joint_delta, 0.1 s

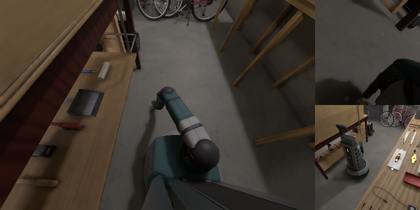R joints -24 92 74 -23 -2, 580 244 19, 1 -1 -100, 91 42 1, 21, tips 15 22 124, 15 72 125, 6 44 73. Torso joints 129. Base. Head 3 60. Camera 7 177 1064, 50 3 -87, 5 -100 0

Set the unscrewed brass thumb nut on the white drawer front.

R499495518472431504t500497500i500503500m500500501 B500500500
